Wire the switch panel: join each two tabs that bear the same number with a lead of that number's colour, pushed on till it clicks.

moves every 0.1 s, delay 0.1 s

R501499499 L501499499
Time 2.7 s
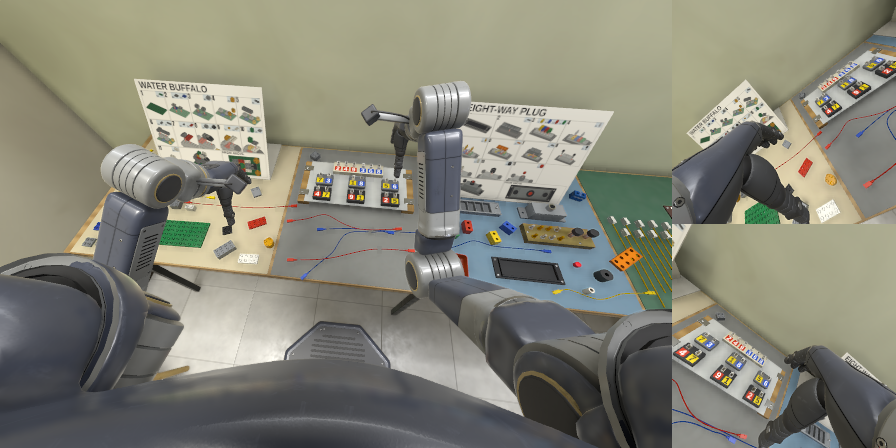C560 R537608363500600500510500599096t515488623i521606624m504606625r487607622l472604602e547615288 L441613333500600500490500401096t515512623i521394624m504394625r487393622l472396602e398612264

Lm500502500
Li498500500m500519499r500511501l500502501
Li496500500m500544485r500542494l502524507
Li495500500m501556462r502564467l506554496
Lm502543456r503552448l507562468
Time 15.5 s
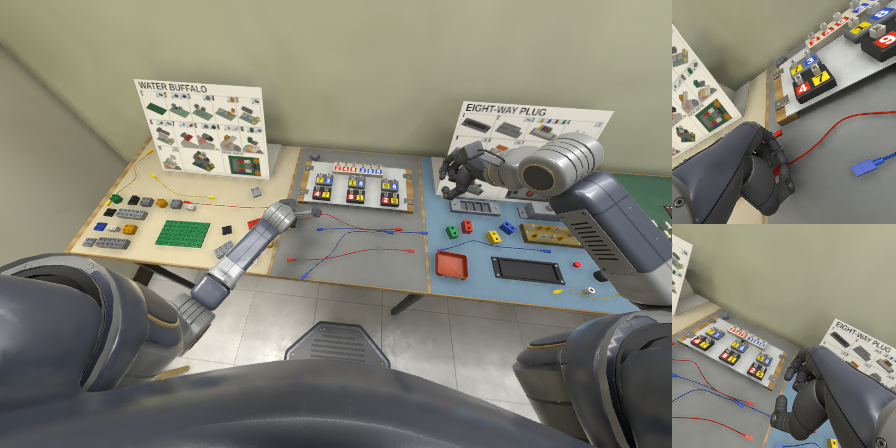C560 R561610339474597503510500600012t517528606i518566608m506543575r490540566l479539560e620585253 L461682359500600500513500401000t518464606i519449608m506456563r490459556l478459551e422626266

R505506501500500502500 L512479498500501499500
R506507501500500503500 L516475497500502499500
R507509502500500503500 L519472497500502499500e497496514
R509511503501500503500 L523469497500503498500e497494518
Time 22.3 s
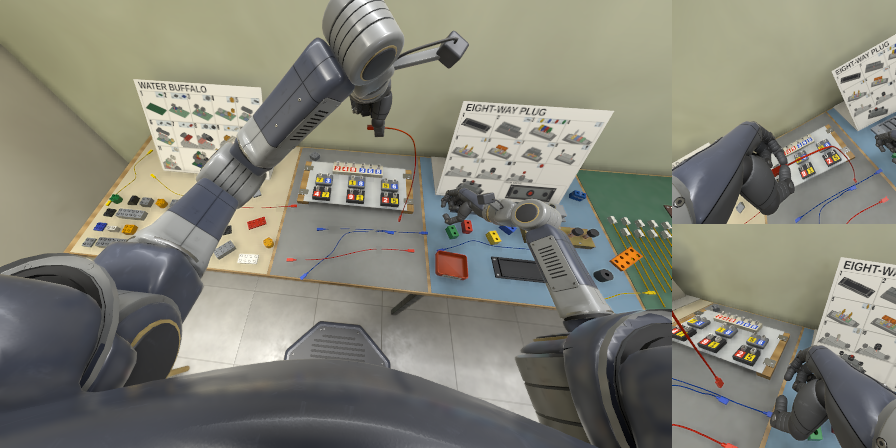C560 R579651347450587504510501599012t517528606i518566608m506543575r490540566l479539560e606607240 L521580352517598498490500400000t518464607i519448608m507455563r490457556l478458551e451582323

hold
hold
hold
R493502500500499500500
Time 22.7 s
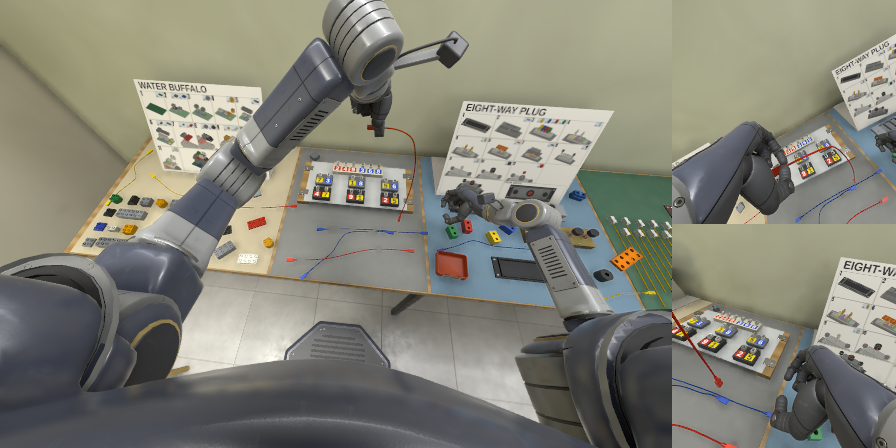C560 R579651347450587504510501599012t517528606i518566608m506543575r490540566l479539560e606607240 L521580352517598498490500400000t518464607i519448608m507455563r490457556l478458551e451582323

R485506500500498500500
R476511500500497499500e496504505
R468514500501497499500e494506506
R463515500500497499500
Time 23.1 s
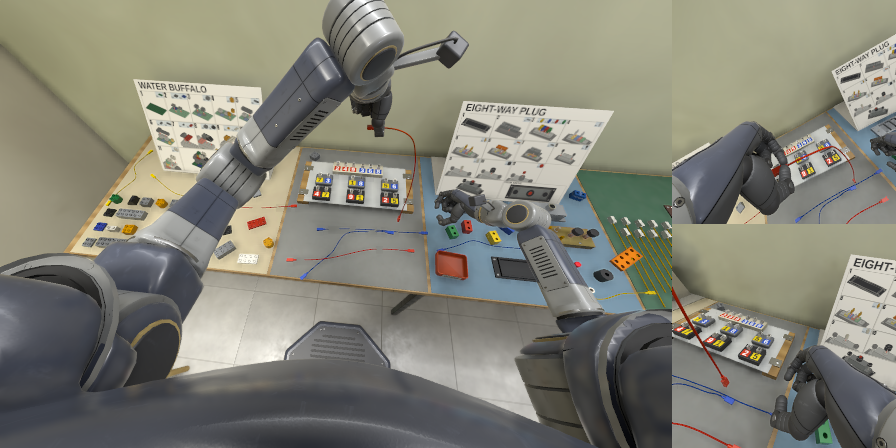C560 R574654347451587503507501600012t517528606i518566608m506543575r490540566l479539560e605609241 L521580352517598498490500400000t518464607i519448608m507455563r490457556l478458551e451582323

R462515499500497499500
R465511499500497499500
R469506500
R474502500
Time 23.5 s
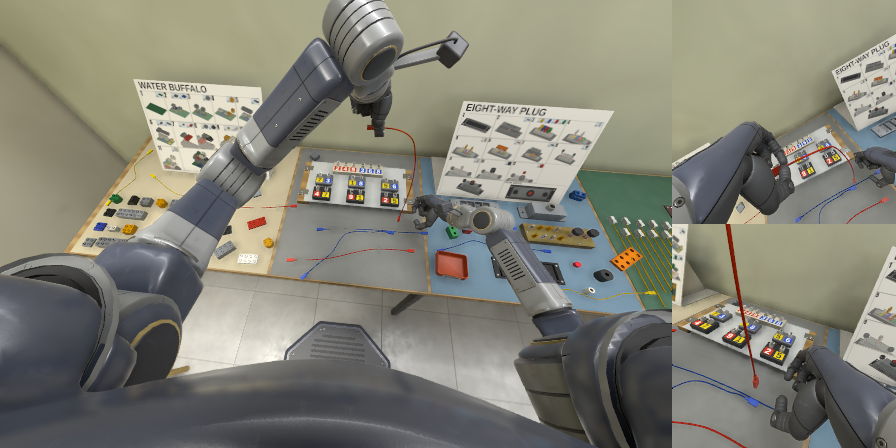C560 R557660347452588500502501600012t517528606i518566608m506543575r490540566l479539560e600613245 L521580352517598498490500400000t518464607i519448608m507455563r490457556l478458551e451582323

R480500499
R486499499e498501504
R492500499
R496500499
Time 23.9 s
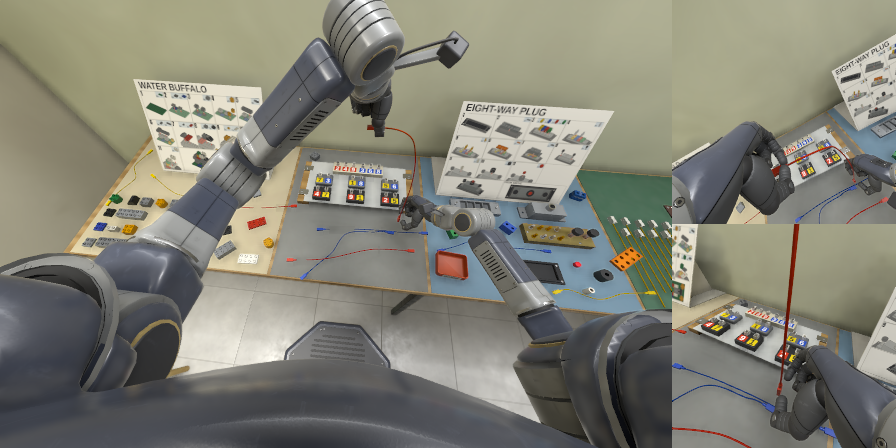C560 R549661348452588500503501600013t517528606i518566608m506543575r490540566l479539560e598615246 L521580352517598498490500400000t518464607i519448608m507455563r490457556l478458551e452582323

hold
hold
hold
R498499499501501500500
R497499500501502500500t500504500i500496500
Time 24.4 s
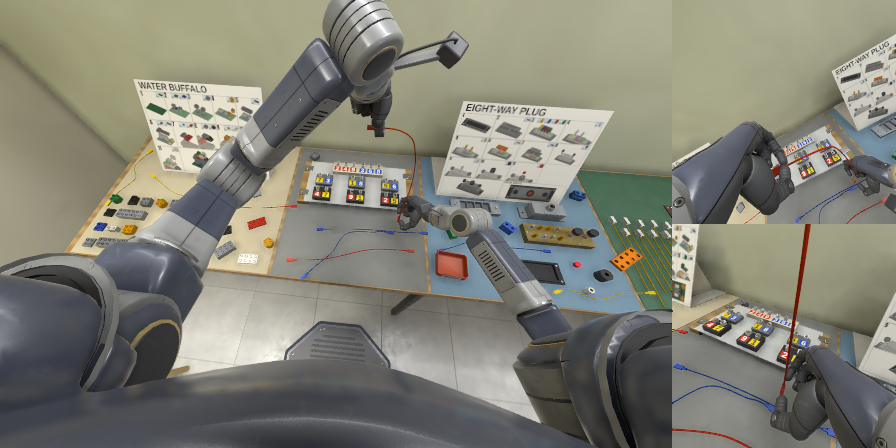C560 R548661348452588501503501600013t517528606i518566608m506543575r490540566l479539560e597615246 L521580352517598498490500400000t518464607i519448608m507455563r490457556l478458551e451582323

Ri500495500
Rt500504500i500495500
Ri501495500 L499499499
Rt501502500i501495500
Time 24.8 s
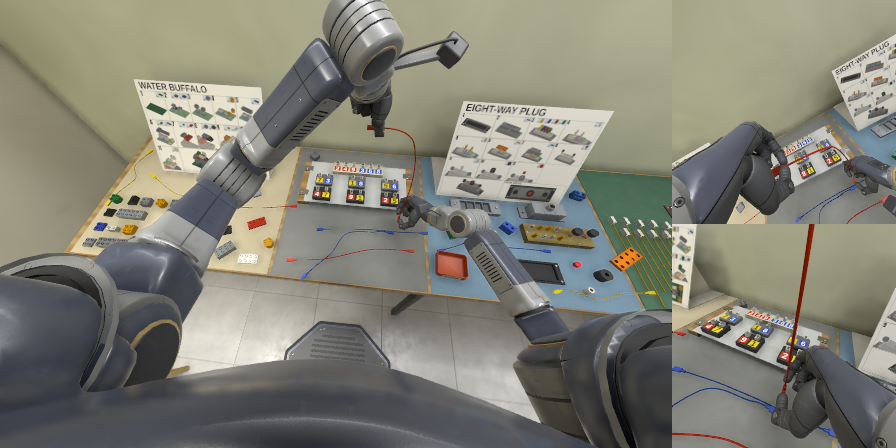C560 R548661348452587502504500600006t517532606i518562608m506543574r490540566l479539560e597616246 L521580352517598498490500400000t518464607i519448608m507455563r490457556l478458551e452582323

Ri501495500
Rt500503500i500495500
Rt500503500i501495500
Rt500501500i500499499
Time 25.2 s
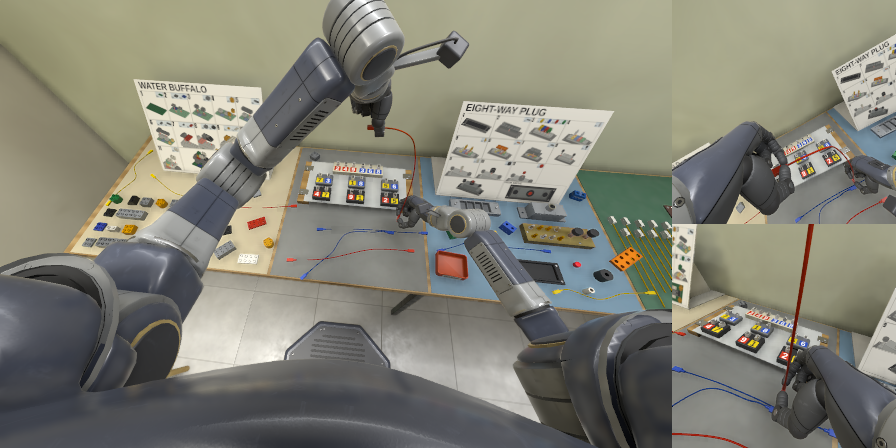C560 R548661348452587502504500600002t518533606i519557608m506543574r490540566l479539560e597616246 L521580352517598498490500400000t518464607i519448608m507455563r490457556l478458551e452582323

Rt500501499i500498498m500500499
Rt501503497i501496496m500500497r500500497l500500498
Rl501500497
Rt501504498i501495498m500500497r500500497
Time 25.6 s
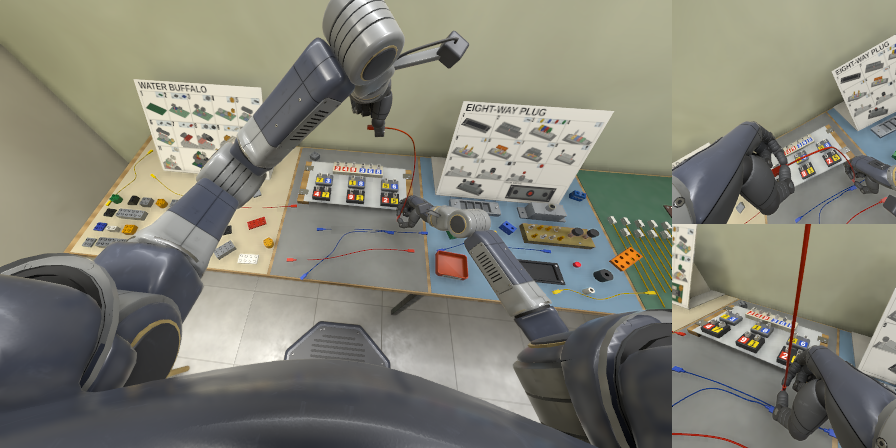C560 R548661348452587502504500600000t518535606i519556608m506544573r490540565l479539558e597616246 L521580352517598498490500400000t518464607i519448608m507455563r490457556l478458551e452582323

Rt500504499m500500497r500500497l501501497
Rm500500497r500500497
Rm500500497l500500498
Rm500500497r500500497l500500498
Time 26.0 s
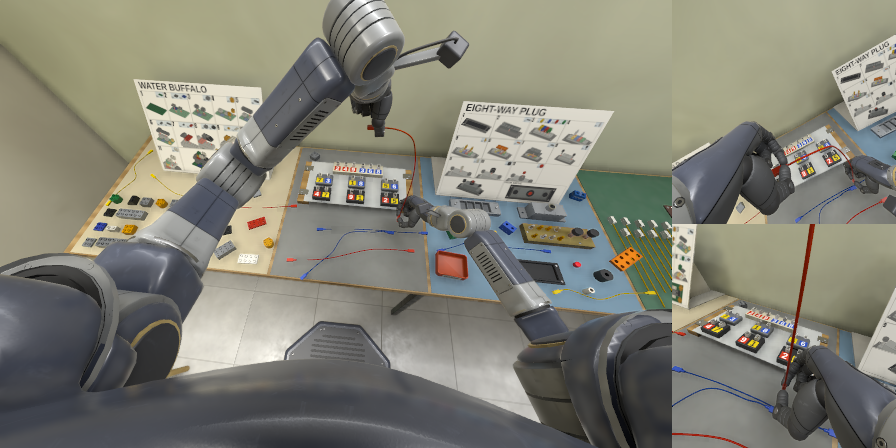C560 R548661348452587502504500600000t518535606i519555608m506544570r490540561l479540555e597616246 L521580352517598498490500400000t518464607i519448608m507455563r490457556l478458551e452582323

R499499499t500505498i501494497m500500497l500500498 Li502508493
R500496499t500506497i501493496m500500497r500501497l500501498 L498503499500500499500i502509493
R501491499500500499500m500500497l500501498 L497507499500500497500t500495498
R503484499500500498500t501507497i501492496 L495512499500500494500
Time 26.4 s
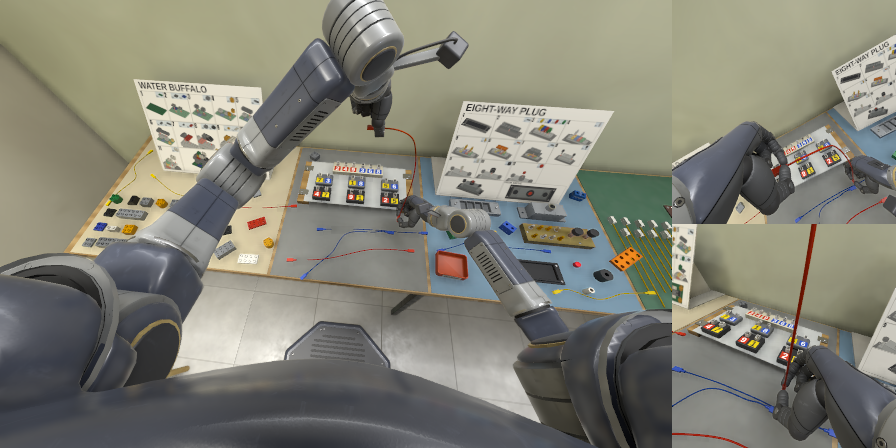C560 R548660348452588502504500600000t518535606i519555608m506544565r490541558l479540553e597615246 L521581352518598498490500400000t518464607i520449608m507455563r490457556l478458551e450584322

R504478499500500498500m500501498r500501499l500501499 L493516499499500492500
R505471499500500497500 L492522499499500489500e480530485
R506465499499499496500 L492528500499500487500e476536479
R507459499499499495500r499501499l500501499 L491533500499500486500
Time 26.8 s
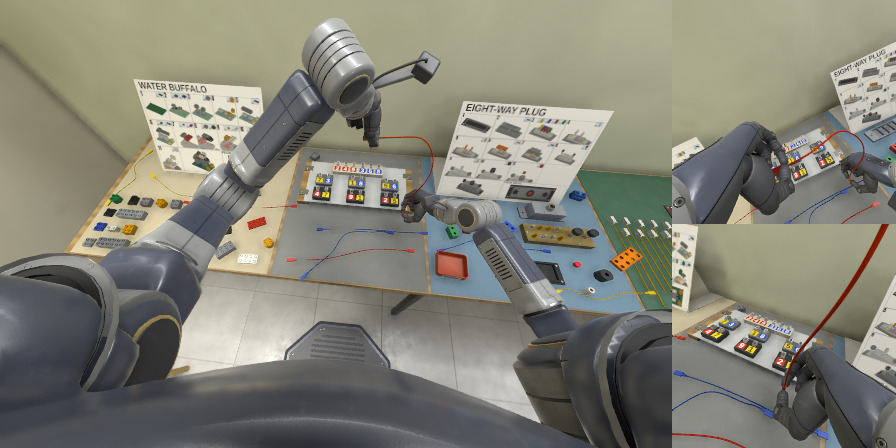C560 R550651348454589502505500600000t518534606i519555609m506544563r490542557l478541551e600613247 L519587352529596497490500400000t518464606i520449608m507455563r490457556l478458551e445592318

R508455500500499495500e519478515 L491536500499500485500
R508454500500499494500e520474518 L493538499499500485500
R506453500499499493500e518472522 L496538499499500485500
R503452500499499492500e516469526 L500538499499500487500
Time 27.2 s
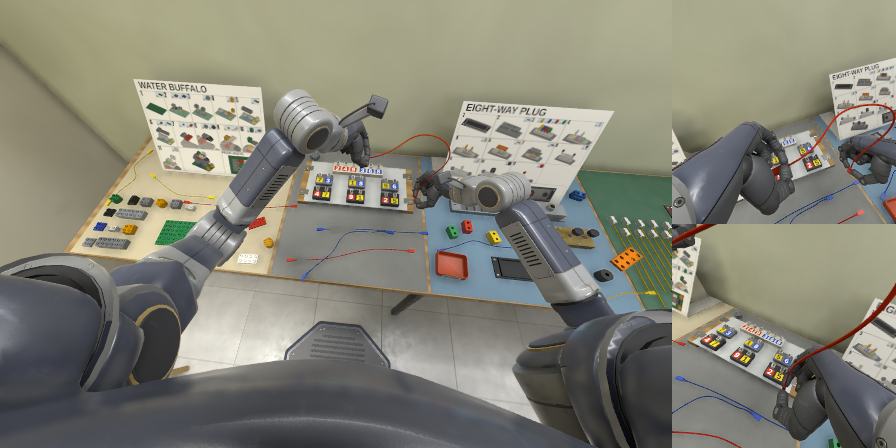C560 R554633348462592501503500600000t518534606i519555609m506545563r490542556l478542551e608604253 L517603353549587495490500400000t518464606i520449608m507455563r490457556l478458551e436611302

R502452500499499491500e515465529 L503539499499500488500
R500452501498498489500 L507540498499500490500
R498452501498498488500 L510540498499500491500
R496455501499498489500 L511537498500500492500
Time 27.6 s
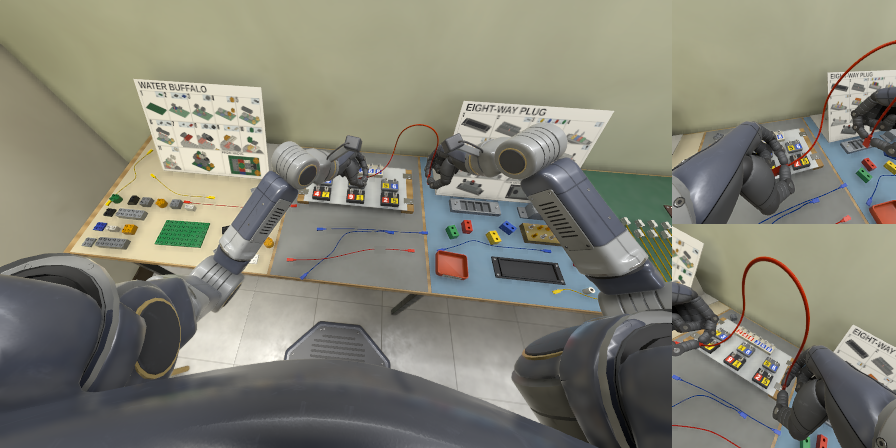C560 R556612348475597498502502600000t518534606i519555609m506545563r490542556l478542551e615589265 L519620353564576493490500401000t518464606i520449608m507455563r490457556l478458551e435623284

R496460500499499490500e501462527 L511533498500499494500
R497467500499499492500e499467521 L509526498500499495500
R498473500499499493500e498474516 L507521498500500496500
R498481500499499495500e498480512 L505515498500500497500
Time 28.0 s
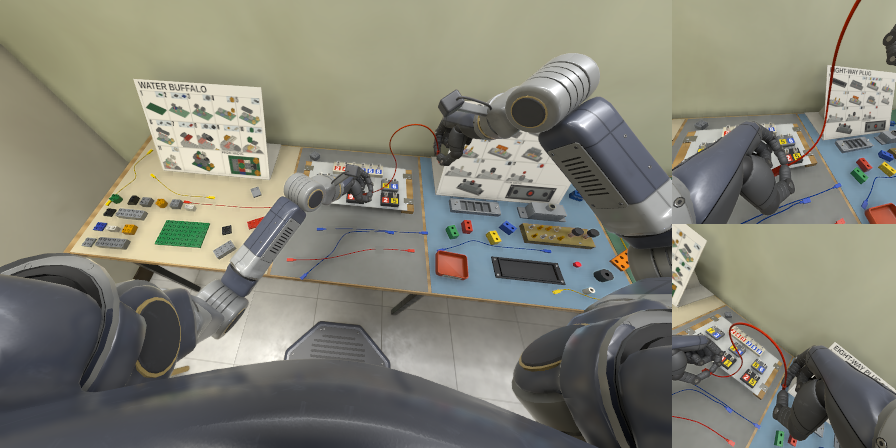C560 R556595349490599496500504600000t518534606i519555609m506545563r490542556l478542551e616573276 L524634352572569493490500400000t518464606i520449608m507455563r490457556l478458551e437628273

R499488500500500497500e497489508 L503510498500500498500t500496499i501507495
R499494499e499495503 L501504499t500499499i500502498
Re500498500 Lt500501500i500499500
Lt500502500i500498500
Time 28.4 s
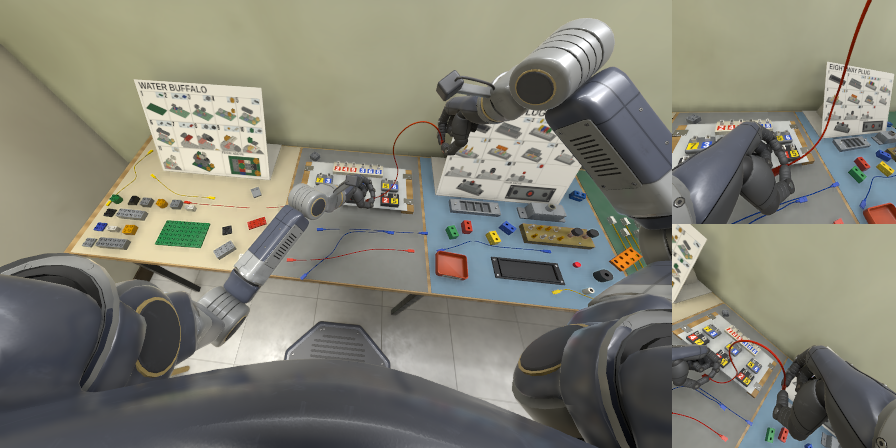C560 R556589349496600495500505600000t518534606i519555609m506545563r490542556l478542551e615567280 L526639352574567493490500400000t518464606i520448608m507455563r490457556l478458551e438628270

Lt500504500i500496500
L499500499t500506500i499491500m500501502r500501501l500501501
Lt499510500i498487500m500501505r500501502l500501504
Lt500506500m500502507r500502506l500501503
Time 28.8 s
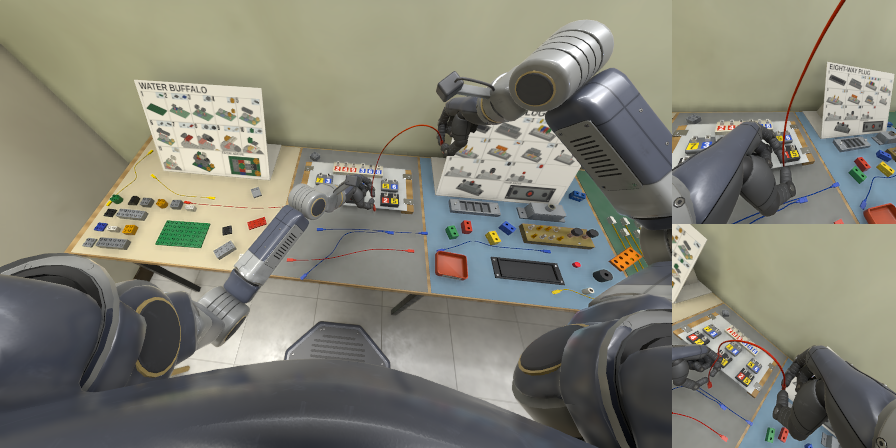C560 R556589349496600496500504600000t518534606i519555609m506545563r490542556l478542551e615567280 L526640352574567493490500400005t518469606i519442608m507455564r490458556l478459552e438629270

Lt500502500m500501507r500501504l501501505
R499499499 Li499498500m500500506r500503504l501501504
Lr500501505l501501504
L496499499500500501500
